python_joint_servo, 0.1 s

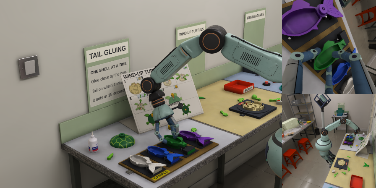R joints -7 52 76 13 73 -101, 463 117 52, -49 16 -86, -14 95 26, 41, tips 0 -33 147, 14 9 142, -31 18 147. Torso joints 285. Base. Camera -163 1538 823, 45 -82 -34, -88 -47 -3
arm.servo_j([-0.124, 0.913, 1.321, 0.219, 1.282, -1.771])
arm.gripper.move(0.041)
arm.move_thumb(0.000, -0.033, 0.147)
arm.move_index(0.014, 0.009, 0.142)
arm.move_middle(-0.031, 0.018, 0.147)
torso.move(0.285)
base.move(0.000, 0.000, 0.000)

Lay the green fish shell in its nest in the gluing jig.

arm.servo_j([-0.124, 0.924, 1.318, 0.220, 1.273, -1.772])
arm.gripper.move(0.026)
arm.move_thumb(0.001, -0.020, 0.143)
arm.move_middle(-0.020, 0.003, 0.142)
